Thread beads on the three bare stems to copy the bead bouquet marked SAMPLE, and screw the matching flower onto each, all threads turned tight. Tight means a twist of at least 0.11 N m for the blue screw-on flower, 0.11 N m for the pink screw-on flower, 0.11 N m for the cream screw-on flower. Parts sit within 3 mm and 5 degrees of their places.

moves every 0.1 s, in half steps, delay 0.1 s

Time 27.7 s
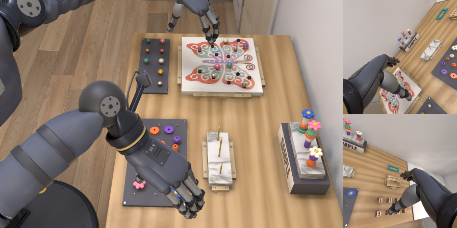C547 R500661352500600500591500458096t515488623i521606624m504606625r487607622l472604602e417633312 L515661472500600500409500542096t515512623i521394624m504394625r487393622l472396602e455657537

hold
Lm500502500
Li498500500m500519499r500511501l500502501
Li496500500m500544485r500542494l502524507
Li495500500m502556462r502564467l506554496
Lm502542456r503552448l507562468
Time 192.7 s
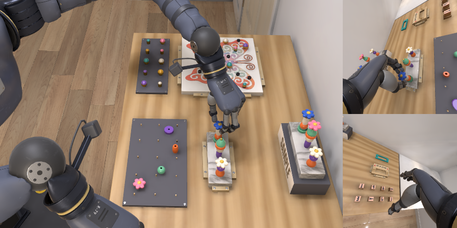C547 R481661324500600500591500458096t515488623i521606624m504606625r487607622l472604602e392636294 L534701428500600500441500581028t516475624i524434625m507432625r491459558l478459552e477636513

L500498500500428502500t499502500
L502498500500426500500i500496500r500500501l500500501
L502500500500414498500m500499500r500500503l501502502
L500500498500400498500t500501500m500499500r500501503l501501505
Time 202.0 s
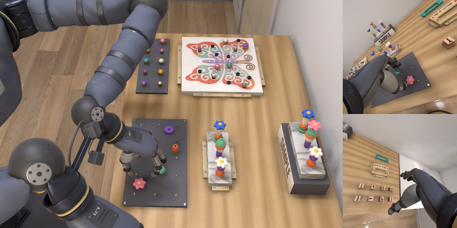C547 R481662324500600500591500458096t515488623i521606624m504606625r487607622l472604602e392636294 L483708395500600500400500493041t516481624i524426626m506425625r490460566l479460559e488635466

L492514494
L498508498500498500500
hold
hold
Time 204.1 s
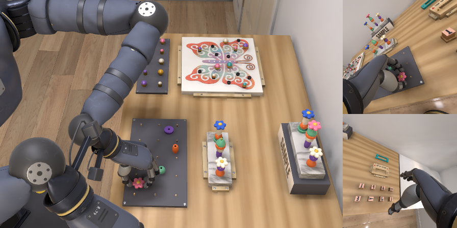C547 R481661324500600500591500458096t515488623i521606624m504606625r487607622l472604602e392636294 L481717394500600500401500489026t515476625i524436626m506435625r490460566l479460559e488642460

L504458502500490500500t501488497i499507498m500505498e498472498
L516446505500482500500r500500497l501500498e498472504
L531440513500474500500l501499498e499468512
L547442520500470502500r500500497l501499498
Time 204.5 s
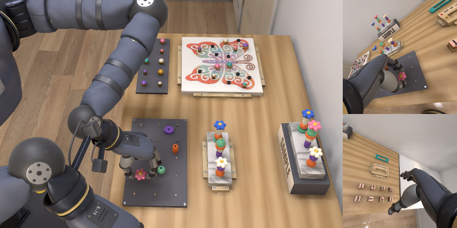C547 R481661324500600500591500458096t515488623i521606624m504606625r487607622l472604602e392636294 L484707395501600500402500479024t515475624i524436626m506435625r491460562l479460556e488637460

L561444525500468502500t501488497m500506498r500500497l500500498
L569452529502466500500i499508498l500500498e497464524
L574460531500466500500t501487497r500499497l500500498e493456514
L576466530500466500500l500499498
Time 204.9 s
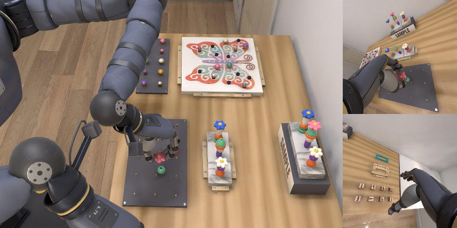C547 R481661324500600500591500458096t515488623i521606624m504606625r487607622l472604602e392636294 L497696400500600500410500456024t515475624i524437626m507435625r491460559l479460553e488631465

L576470532500466500500m499506498
L580474534500466498500t501486497r499499499
L580478534500468498500l500499499
L580482532500468500500t502486497r499498499
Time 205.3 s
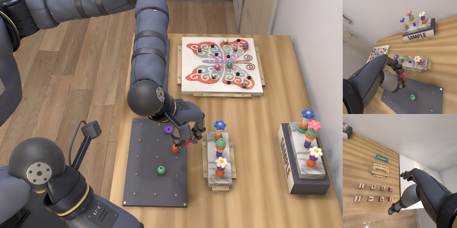C547 R481661324500600500591500458096t515488623i521606624m504606625r487607622l472604602e392636294 L514690407500600500424500435024t515474624i524437626m506435625r490459557l479459552e487627469

L578486530502468500500m500507498
L567490527502472498500t502485497i498508498e499500488
L553494521500478498500e499498488
L535496516500484498500
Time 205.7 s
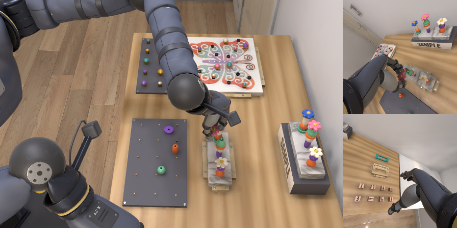C547 R481661324500600500591500458096t515488623i521606624m504606625r487607622l472604602e392636294 L529688413500600500440500420023t515474624i524437626m506435625r490458556l478458551e487628468

L523500511500490500500
L512500505
L506500502500498498500
hold
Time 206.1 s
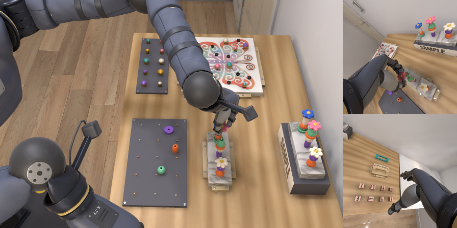C547 R481661324500600500591500458096t515488623i521606624m504606625r487607622l472604602e392636294 L533687415499600500445500417023t515474625i524437626m506435625r490458556l478458551e487628466

hold
hold
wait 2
L502510500
L502522502
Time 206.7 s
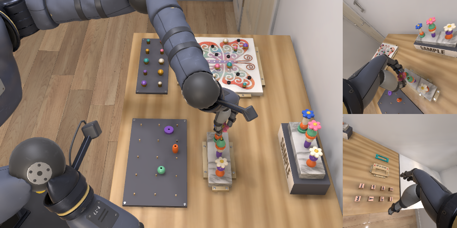C547 R481661324500600500591500458096t515488623i521606624m504606625r487607622l472604602e392636294 L534688415500600500445500416023t515474625i524437626m506435625r490458556l478458551e487628466

L502528502
L500526502
L500522500
L500518500
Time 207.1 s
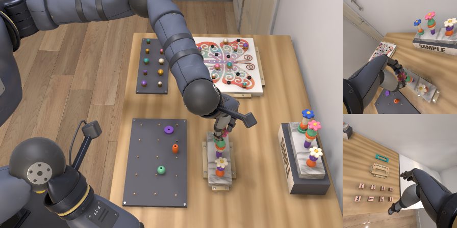C547 R481661324500600500591500458096t515488623i521606624m504606625r487607622l472604602e392636294 L534693415500600500445500416023t515474625i524437626m506435625r490458556l478458551e488631466

L500512500t501485496
L500510500
hold
L500504500
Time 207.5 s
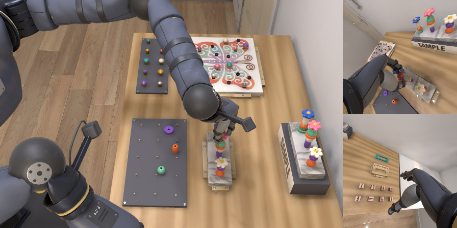C547 R481661324500600500591500458096t515488623i521606624m504606625r487607622l472604602e392636294 L534696415500600500445500416023t515474625i524437626m506435625r490458556l478458551e488632466

hold
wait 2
L498502500500528500500
L500500500500560500500e498484550
L500500502500588502500
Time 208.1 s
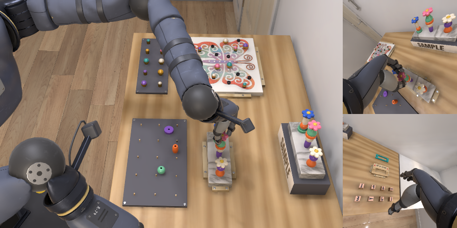C547 R481662324500600500591500458096t515488623i521606624m504606625r487607622l472604602e392636294 L534696415500600500439500421023t515474624i524437626m506435625r490458556l478458551e488632468

L500502502500604502500e490486595
L500502502500612500500
L500502502498614500500e481504601
L500500502498612500500
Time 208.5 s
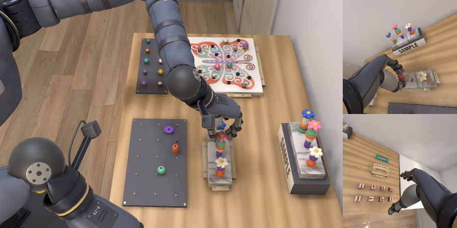C547 R481661324500600500591500458096t515488623i521606624m504606625r487607622l472604602e392636294 L534696415500600500402500480023t515475625i524437626m506435625r490458556l478458551e487630485

L500502502500610500500t499485496e477504573
L500502502500596500500
L500500504498582500500
L502502504498574500500
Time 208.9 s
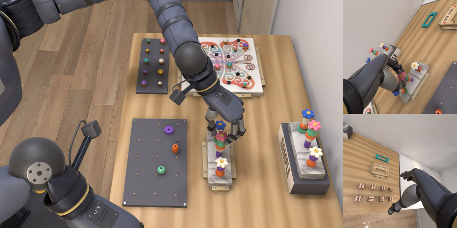C547 R481661324500600500591500458096t515488623i521606624m504606625r487607622l472604602e392636294 L534696414500600501416499554023t515474624i524437626m506435625r490458556l478458551e483631500

L504502504498572500500
L504500504500572500500
L504500502500572500500e509548488
Re500504500 L504500502498578500500e513566475
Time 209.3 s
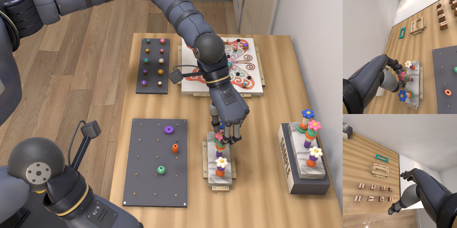C547 R481661324500600500591500458096t515488623i521606624m504606625r487607622l472604602e392636294 L533696415500600501456499590023t515474624i524436626m506435625r490457556l478458551e483636503

L502500502498590502500e518574451
L502502502500590502500t500491498i499505499m500504499
L500502502500578502500t500499500i500501500m500501500
L500502500500546502500t500501500i500499500m500499500
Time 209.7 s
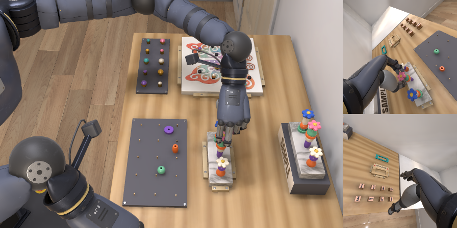C547 R481661324500600500591500458096t515488623i521606624m504606625r487607622l472604602e392636294 L534696415500600500515500599024t515474624i524436626m506435626r490457556l478458551e486649494

L500502500500494502500t499503500i500498500m500498500
L500502502500448500500t499503500i500497500m500496500
L498500504500422500500t500505500i499492500m500493500r500501501l500501501e479478573
L498498502500412500500t500503500i499491499r500503503l500500503
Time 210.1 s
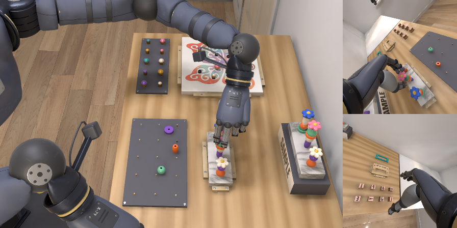C547 R481662324500600500591500458096t515488623i521606624m504606625r487607622l472604602e392636294 L534697415500600500517500599029t515477625i524433627m506433626r490457556l478458551e486650494

L498498498500414500500t500501500i499495499r500502506l500501504
L498498496498418500500t500499500i500499499l501503504
L500500500498420500500l501502505e493470516
L500500500500422500500i500501500r500500502l500500503e496462504
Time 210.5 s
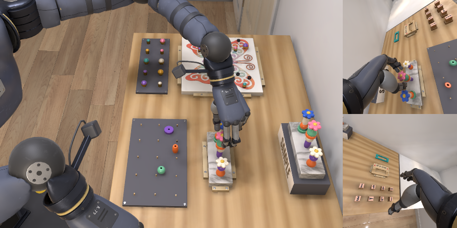C547 R481661324500600500591500458096t515488623i521606624m504606625r487607622l472604602e392637294 L534697415500600501457499590038t515480625i523426626m506427626r490460561l478459555e482644504

L500498500500424500500i500501500r500500502l500500503
L500500498500422500500r500500502
L500498498500412500500r500500502
L500500500500400500500r500500502e521486439
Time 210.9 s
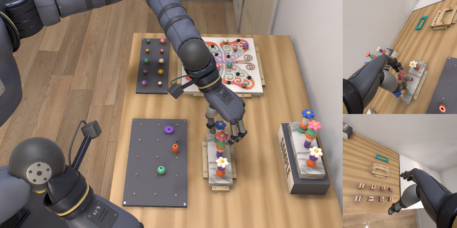C547 R481661324500600500591500458096t515488623i521606624m504606625r487607622l472604602e392636294 L534696415500600500415500553037t515479625i523427625m506427626r490460564l478461559e483638503

L502500500500390500500r500500502
L500500498502386500500
L500500498502384500500e521500393
L500500498502386500500t500497500i500503500m500503500
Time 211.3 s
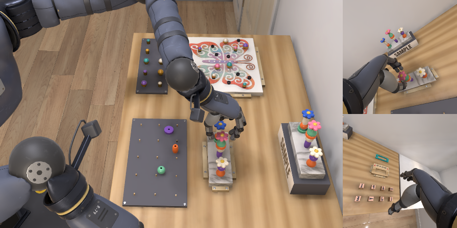C547 R481661324500600500591500458096t515488623i521606624m504606625r487607622l472604602e392636294 L534696415500600499402500479037t515479625i524428625m506427626r490460566l478461559e487637488

L498500500502402502500t500494500i500505500m500506500
L496502500502424502500i500505500
L498502500502454502500t500495500i500505500m500506500e500504454
Lt500499500i500505500m500506500
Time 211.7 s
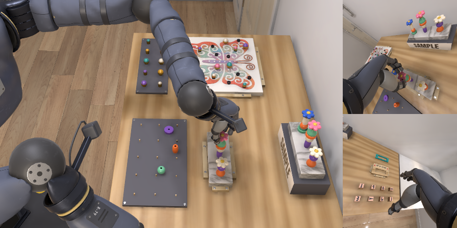C547 R481662324500600500591500458096t515488623i521606624m504606625r487607622l472604602e392636294 L534696415501600500439500421028t515475625i524432625m506432626r490460566l478461559e489639469

Li500505500m500501499
L498500500t501494498i500502499m500503498
L498500500500502500500t501488497i499503498m500505497r500499498l501500498
L498500500500524500500t501487497i499504498m500506498r500500497
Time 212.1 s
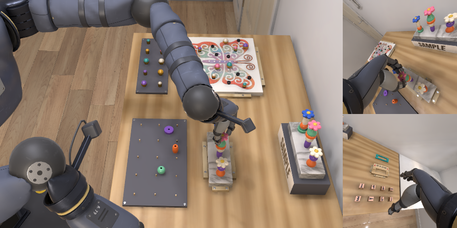C547 R481661324500600500591500458096t515488623i521606624m504606625r487607622l472604602e392636294 L534696415500600500445500416026t515475625i524435626m506433626r490460566l478461559e489638467

L500500500500552500500t501489498l501499497
L500498502498580500500r500500497
L500500502498602500500r500500497l501500498e490484595
L500500500500612500500t501488497i499505499r500500497l500500498
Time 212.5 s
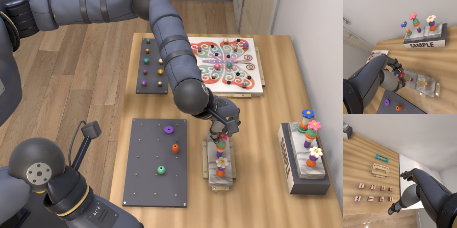C547 R481661324500600500591500458096t515488623i521606624m504606625r487607622l472604602e392636294 L534697415500600500420500440024t515473624i524434625m506434625r490460563l479460556e489637476

L500500500500614500500t500487497i499506499m500506498r500500497l500500498
L500500500500614500500t500485496i499507499m500507498l500500498
L500500500498612500500r500499497l500499498e476502575
L500500500498600500500i499507498l500499498
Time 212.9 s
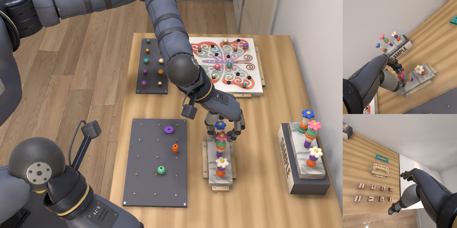C547 R481661324500600500591500458096t515488623i521606624m504606625r487607622l472604602e392636294 L534697415500600501402500518024t515473624i524434625m506434625r490460560l479460554e485637496

L500500500498586500500r500499498l500499498
L500500500498578500500e493508518
L500500500498576500500t502486496r500499499l500499499
L500498500500576500500
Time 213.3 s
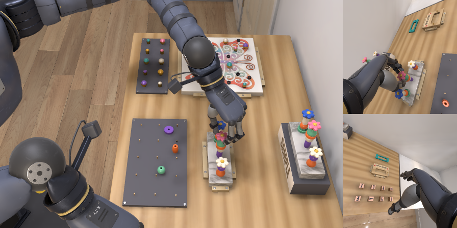C547 R481661324500600500591500458096t515488623i521606624m504606625r487607622l472604602e392636294 L534697415500600500434500575023t514473624i524435625m506434626r490459557l478459552e482638504

L500498500500576500500e511544483
Re500500500 L500498498500584500500r499499499e514562465
L500500500500594500500
L500500500500590500500t501492498i500503499m500504498r500499500
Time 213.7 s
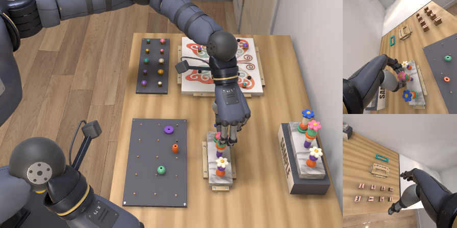C547 R481661324500600500591500458096t515488623i521606624m504606625r487607622l472604602e392636294 L534696415500600500485500599024t515473624i524435625m506434626r490458556l478458551e484646501

L498498498500574500500t499500500i500501500m500500501r501501500
L498500498500536500500t499502500i500499500m500498500
L498500500500482500500t500502500i500497500m500497500
L498500502502440500500t500502500i500495500m500495500
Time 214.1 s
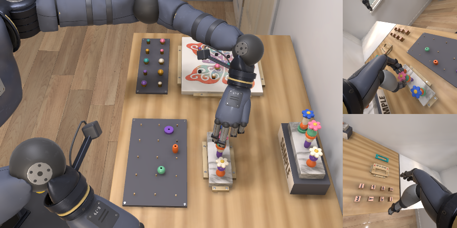C547 R481662324500600500591500458096t515488623i521606624m504606625r487607622l472604602e392636294 L534697415500600499534501594027t515476625i524434625m506434626r491458556l478458551e487650489

L498500502502420500500t500503500i500495500m500494500r500501502l500501501
L500500500500412498500i500496500m500496500r500501504l501502505
L500498500500414498500r499499505l500501503
L498498500498416500500r499500506l501502504e488470533
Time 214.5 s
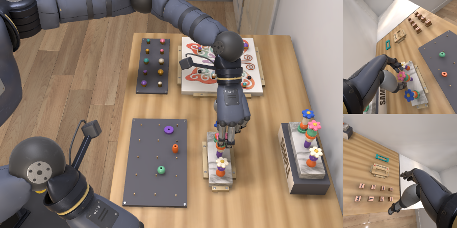C547 R481661324500600500591500458096t515488623i521606624m504606625r487607622l472604602e392636294 L534697415500600501482499598035t515478625i524429625m506428626r491459558l478459552e484649501

L498500500498418500500l501502503
L498500500500416500500r500502503l501502503e502490502
L500500498500412500500r500500502l500500502
L502500498500406500500r500500502
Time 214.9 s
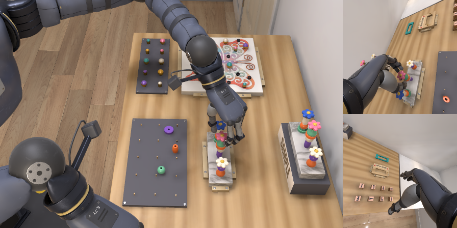C547 R481661324500600500591500458096t515488623i521606624m504606625r487607622l472604602e392636294 L533697415500600500429500571037t515479625i524428625m506427626r490460564l479462557e482644505

L502500498500398500500l500500501
L500500500500392500500l500500501e526494423
L500500500502388500500l500500501
L500498500502386500500
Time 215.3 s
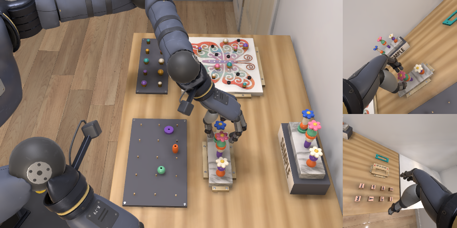C547 R481661324500600500591500458096t515488623i521606624m504606625r487607622l472604602e392636294 L533697415500600499400500506037t515479625i524428625m506427626r490460566l479461559e486644495

L500500500502384502500e519504391
L498502500502396502500t500494500i500505500m500506500
Re500500500 L498500498502416502500e504486418
L496502500502444502500m500506499e499476446
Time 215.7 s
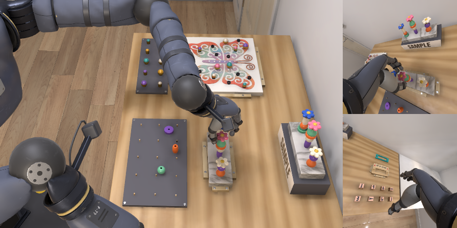C547 R481661324500600500591500458096t515488623i521606624m504606625r487607622l472604602e392636294 L534696415501600499426500433035t515478625i524429625m506428626r490460566l478461559e489645475

L498496502502474500500t500495499i500505500m500506499
Lt500499499i499500500m500501499
L500500500t501494498i499503499m500503499r500500499
Lt501488497i499505498m500504498r500500497l501499498
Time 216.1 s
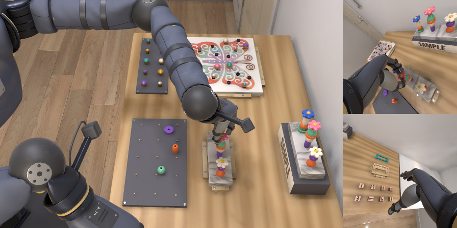C547 R481662324500600500591500458096t515488623i521606624m504606625r487607622l472604602e392636294 L533697415501600500446500416026t515474624i524433626m506434626r490460566l478461559e489642468

Lt501484496i499507498m500506498
L498498500500516500500t501490498i500504499m500504499r500500497l501499497
L500498500500544500500r500500497
L500498502500572500500l500500498
